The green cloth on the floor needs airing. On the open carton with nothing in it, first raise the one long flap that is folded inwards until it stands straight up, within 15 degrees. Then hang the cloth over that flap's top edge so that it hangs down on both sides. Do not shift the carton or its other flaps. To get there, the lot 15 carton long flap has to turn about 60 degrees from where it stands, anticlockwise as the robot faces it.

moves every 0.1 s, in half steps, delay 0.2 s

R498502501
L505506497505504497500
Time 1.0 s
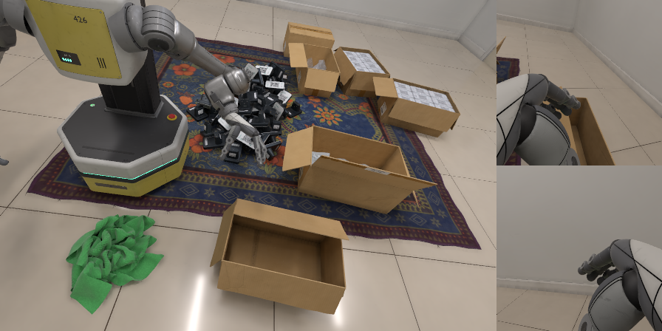C549 R357636341569565468490464407104t509490633i525612635m507613635r489613631e274664431 L517641375492566425401502512104t509510633i525388635m506387635r489387631e509645495

L514514488513512494500
R500500500 L524524479524520489500
L535532469533528485500
L541538461540532481500
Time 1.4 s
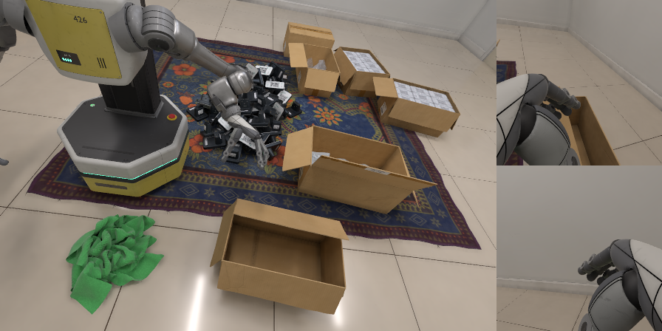C549 R357636341569565468490464407104t509490633i525612635m507613635r489613631e274664431 L519644373490571431402504518104t509510633i525388635m506387635r489387631e511642494

L544540458542534479500
L543540457544536480500e561420433
L542542458544536480500
L540544456543536478500
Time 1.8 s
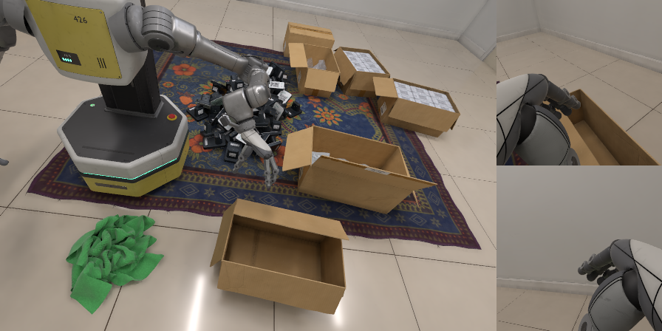C549 R357636341569565468490464407104t509490633i525612635m507613635r489613631e274664431 L528653366488590458410507543104t509510633i525388635m506387635r489387631e526626485

L542544455543536478500
L542544455543536478500
L542544458542536479500e515460403
L540544456542536479500e505482403
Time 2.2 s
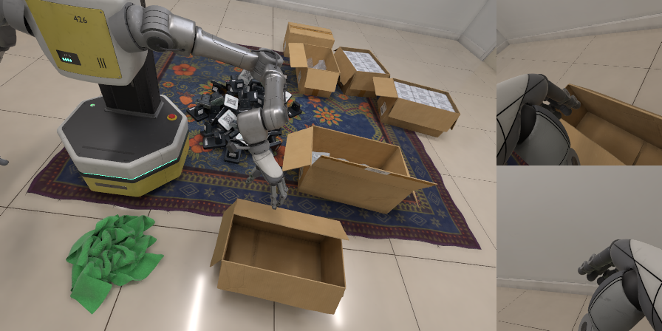C549 R357636341568565468490464407104t509490633i525612635m507613635r489613631e274664431 L537663358495600493426501567104t509510633i525388635m506387635r489387631e535610467

L540546456543536478500e495504400
L540552459543536478500
L537562461542536479500
L531576474534530482500
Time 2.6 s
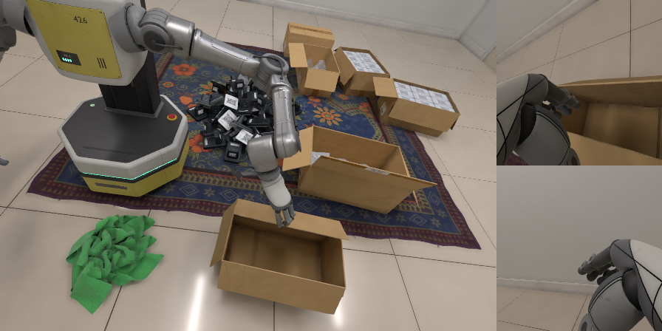C549 R357636341568565468490464407104t509490633i525612635m507613635r489613631e274664431 L547673350512596525445485582104t509510633i525388635m506387635r489387631e537606446

L519588492521522488500e482536455
L511582505510512493500e488524474
L505564511e493518493
L499540510e495518503
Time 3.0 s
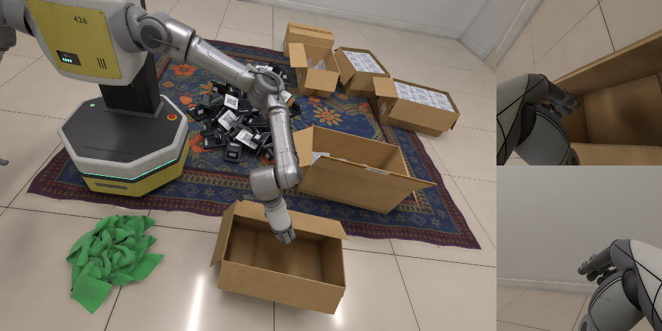C549 R357636341568565468490464407104t509490633i525612635m507613635r489613631e274664431 L554690347528586542459471586104t509510633i525388635m506387635r489387631e533613431

R499502503 L497518507
hold
hold
L499502503
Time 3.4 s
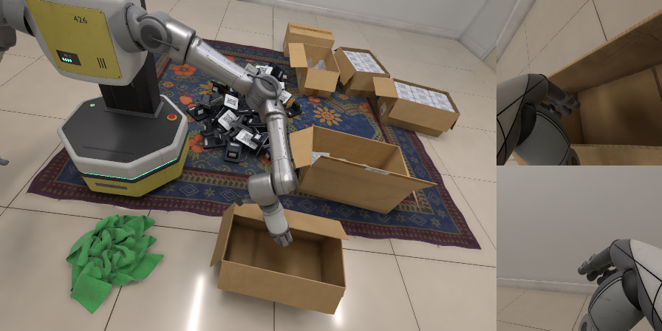C549 R357636341569565468490464407104t509490633i525612635m507613635r489613631e274664431 L555697348529586542460471587104t509510633i525388635m506387635r489387631e532616430

L505510518
L510520537
L513524552
L514522558
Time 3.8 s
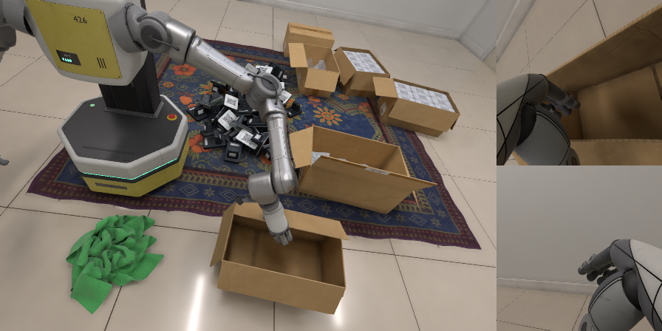C549 R357636341569565468490464407104t509490633i525612635m507613635r489613631e274664431 L555698351529586542460471587104t509510633i525388635m506387635r489387631e532616432

L514500553496500501500
L510476544489500502500
L508462540485500503500e518448555
L508462540482500505500
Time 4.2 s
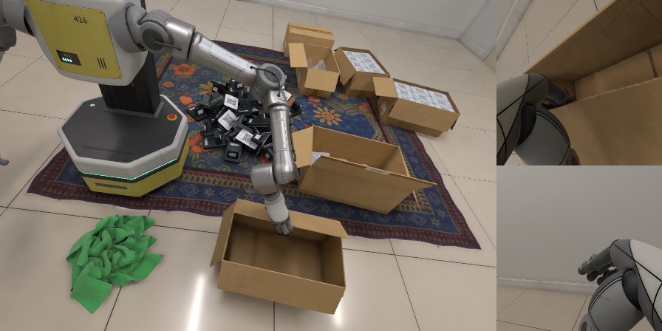C549 R357636341569565468490464407104t509490633i525612635m507613635r489613631e274664431 L558700362529587540460473588104t509510633i525388635m506387635r489386631e535612440

L509464542479498504500
L508468545477498506500
L508474548477500506500r500501500
L509480549479500504500
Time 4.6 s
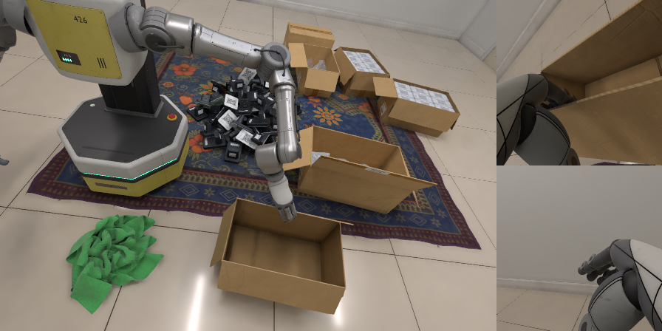C549 R357636341569565468490464407104t509490633i525612635m507613635r489613631e274664431 L560692370527593527460485591104t509510633i525388635m506387635r489386631e538599453

L508488548481500503500e497470557
L507494543483498504500
L506498527489498502500
L504498509496500501500r499501501
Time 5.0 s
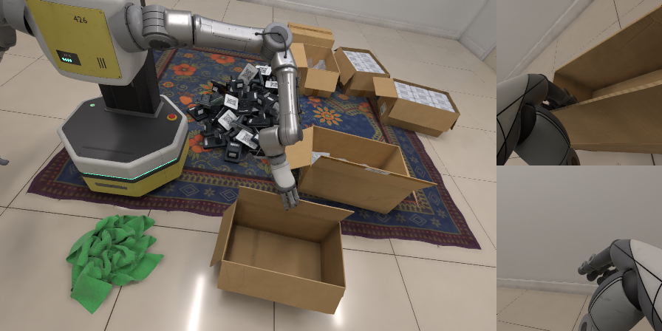C549 R357636341569565468490464407104t509490633i525612635m507613635r489613631e274664431 L561689379524596512461498592104t509510633i525388635m506387635r489387631e539588465

hold
hold
L498502501
hold
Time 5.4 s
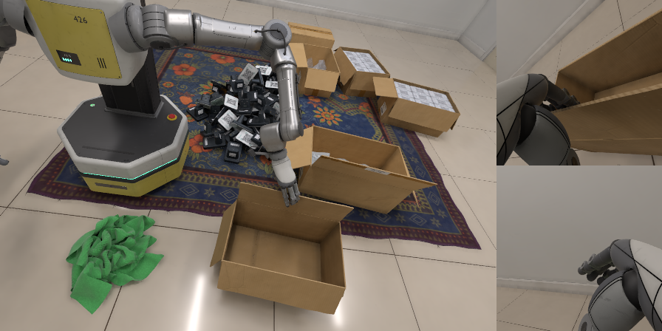C549 R357636341569565468490464407104t509490633i525612635m507613635r489613631e274664431 L562688381523597508461501592104t509510633i525388635m506387635r488387632e538588470

L498490494t501496501i500503501m500503500r500499500
L495470482t501492501i500507501m500507500
L492442474t502490500i500510500m500510500
L490416471t502490500i500510499m500511500e498438487
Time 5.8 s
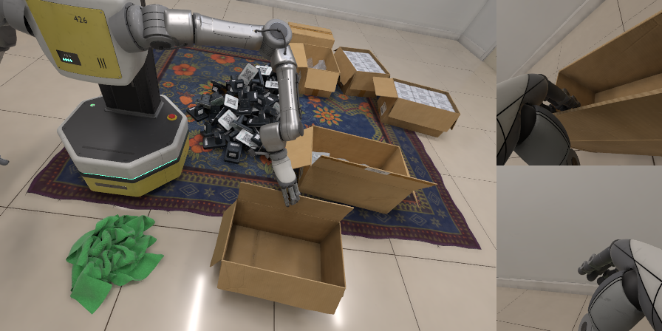C549 R357636341569565468490464407104t509490633i525612635m507613635r489613631e274664431 L562687380523597508461501592102t509507634i525390635m506389635r488387632e538587470

L468416463496502505500t501495500i500505500m500501500e498476508
L432442456491506511500t500491501i500504501m500504500r501502500e499506510
L407470454486510514500t500499500i500502500m500502500e501516502
L391494452485512517500t500499500i500502500m500505500r500505499e502522489
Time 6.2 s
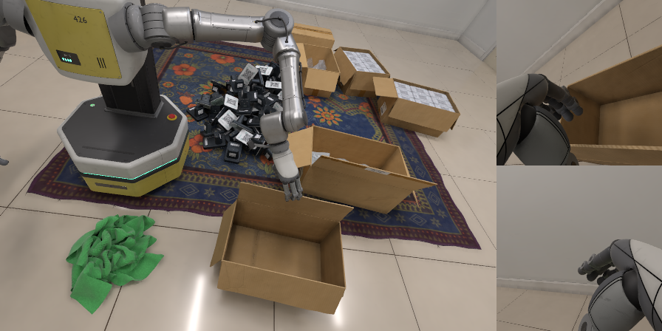C549 R357635341569565468490464407104t509490633i525612635m507613635r489613631e274664431 L556671373521598506462502592081t511497634i525401636m506398635r488386632e538579468

L388506455483512518500i500498500m500501500r500507499e504532481
Re499500496 L388512455483512518500t500487500i500505501m500504500r500509500e502546482
L386512456482512519500t500501500i500500499m500501500r500501500
L386516456482514519500t499500500i500498500m500501500r500502500
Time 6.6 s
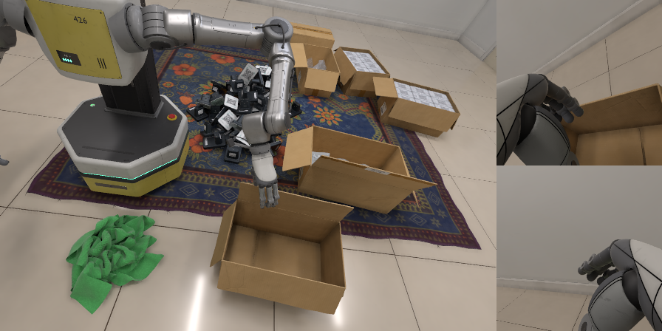C549 R357636341569565468490464407104t509490633i525612635m507613635r489613631e274664431 L533669362509599494469509595076t511494634i525402636m506402635r489394631e539584467

L387518460484514520500t499506499i500499499r500507500
L384524467486516519500
L383530472487518516500e484592479
L383536480488518515500
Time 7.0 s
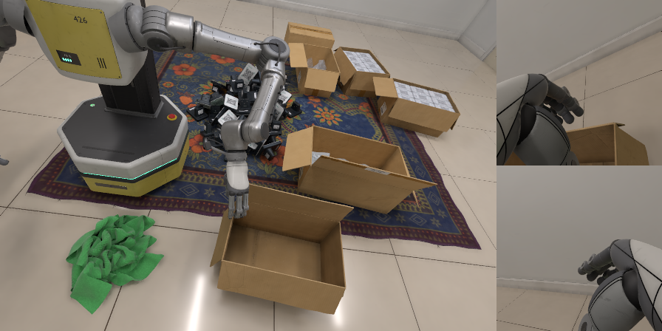C549 R357636341568565468490464407104t509490633i525612635m507613635r489613631e274664431 L508673352495598482477516596073t511493634i525403636m506404635r489401631e538598462

L383544487492520513500
L383550494492522510500
L389554502494522509500
L391560510497524507500
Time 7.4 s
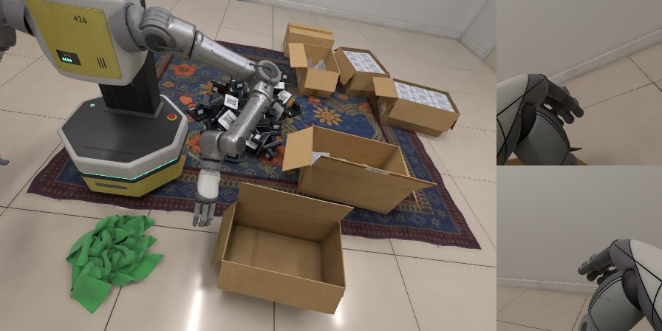C549 R357636341568565468490464407104t509490633i525612635m507613635r489613631e274664431 L483681347482596477489521597074t511494634i525404635m506404635r489403631e534618457

L393564516501526504500
L395568522501526502500
L397570526501526502500e464560478
L398572527501526502500
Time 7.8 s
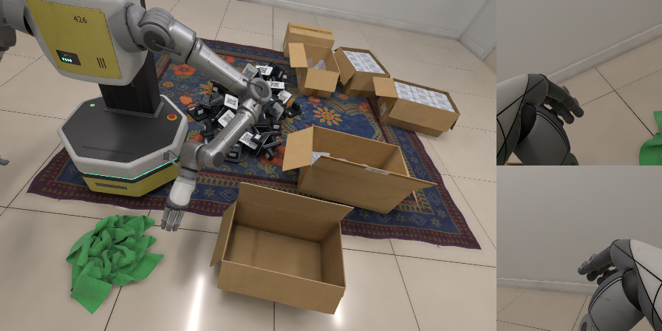C549 R357636341568565468490464407104t509490633i525612635m507613635r489613631e274664431 L459694350475595480505522597074t511494634i525404635m506404635r489403631e528632451

L398572527501526502500
L400570526501526502500
L404568526503524501500
L408564525503524501500
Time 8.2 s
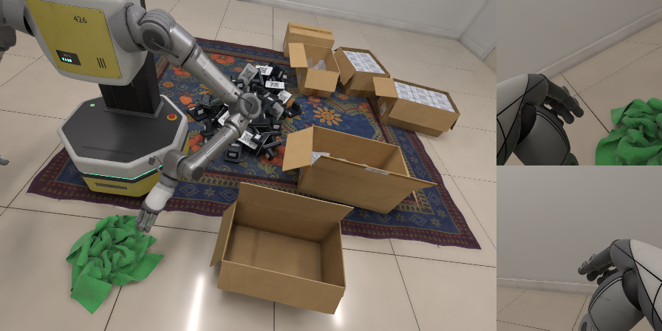C549 R357636341568565468490464407104t509490633i525612635m507613635r489613631e274664431 L437709355471595485523522595074t511494634i525404635m506404635r489403631e519645446

L422554521503520501500
L443540516501514502500
L466524511501508502500
L486510504
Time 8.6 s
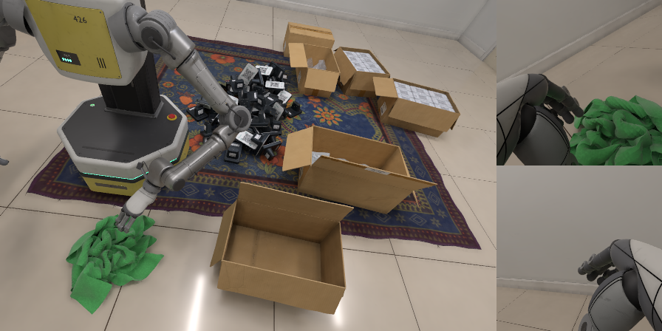C549 R357636341569565468490464407104t509490633i525612635m507613635r489613631e274664431 L419721360469595492538520590074t511494634i525404635m506404635r489403631e511653438

L498504501500502500500
hold
hold
L490522499t501496500i500504500m500503500r500503500
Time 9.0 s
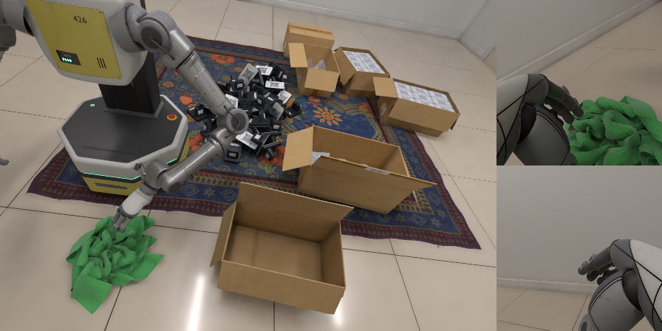C549 R357636341569565468490464407104t509490633i525612635m507613635r489613631e274664431 L416723361469595493541520589074t511494634i525404635m506404635r489403631e509655435

L479548502t501494500i500506500m500505500r500505500
L472568502i500506500m500505500r500505500
L469576501500500500500t501495500i500505500m500505500r500505500
L471574500t501495500i500505500m500505500r500505500
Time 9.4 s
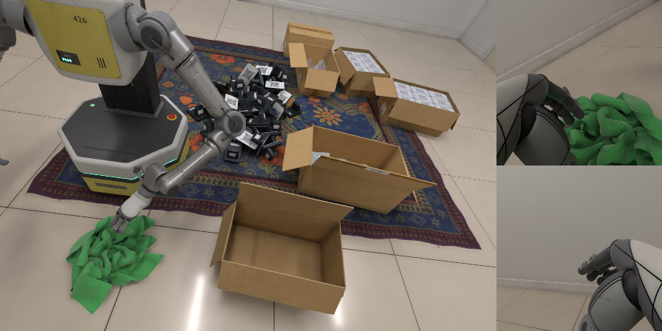C549 R357636341569565468490464407104t509490633i525612635m507613635r489613631e274664431 L413730361468595493541520589066t512490634i525409635m506408635r489407631e506657435

L476566499i500505500m500505500r500505500
L479558497t501496500i500505500m500505500r500505500
L483554497t501496500i500505500m500505500r500505500
L486548497t501496500i500505500m500505500r500505500
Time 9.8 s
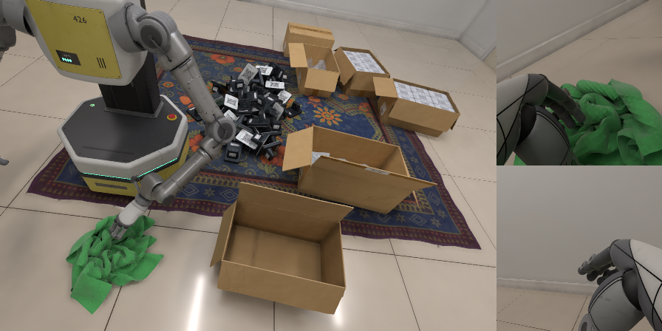C549 R357636341569565468490464407104t509490633i525612635m507613635r489613631e274664431 L407745360468595493541520589054t513485634i525415635m506414635r489413631e497664432

L487540499t501497500i500505500m500505500r500505500
L491524497t500497500i500504500m500505500r500505500
L497510499t500497501i500504500m500505500r500505500
Lt501497501i500504500m500505500r500505500
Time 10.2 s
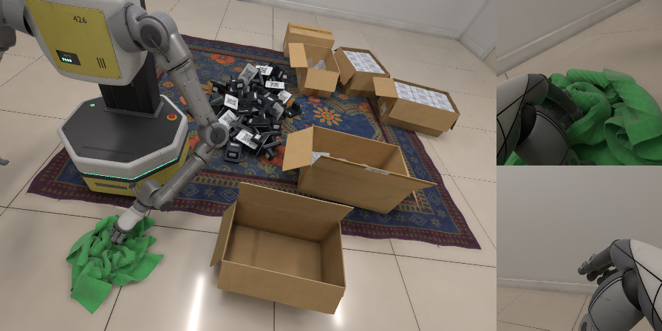C549 R357636341569565468490464407104t509490633i525612635m507613635r489613631e274664431 L404754360468595493541520589043t514480634i525422635m506420635r489420631e491667429

Lt501496500i500504500m500505500r500505500
Lt501495500i500504500m500505500r500505500
Lt501495500i500504500m500505500r500505500
Lt501495500i500504500m500505500r500505500
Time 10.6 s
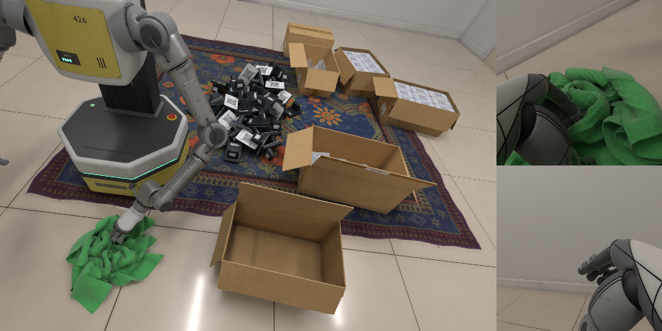C549 R357636341569565468490464407104t509490633i525612635m507613635r489613631e274664431 L404755360468595493541520589033t514476634i525427635m506427635r489426631e490668429

Lt501495500i500504500m500505500r500505500
Lt501495500i500504500m500505500r500505500
Lt501496500i500505500m500505500r500505500
Lt501495500i500505500m500505500r500505500
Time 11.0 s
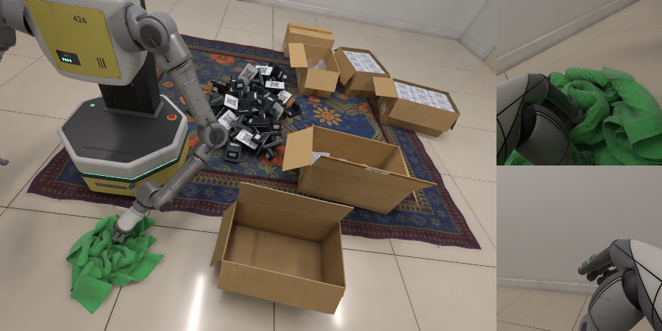C549 R357636341569565468490464407104t509490633i525612635m507613635r489613631e274664431 L404755360468595493541520589021t515470634i525432635m506433636r489433631e490668429

Lt501496500i500505500m500506500r500505500
Lt501495500i500505500m500506500r500505500
Lt501496500i500505500m500506500r500506500
Lt501496500i500505500m500506499r500506500
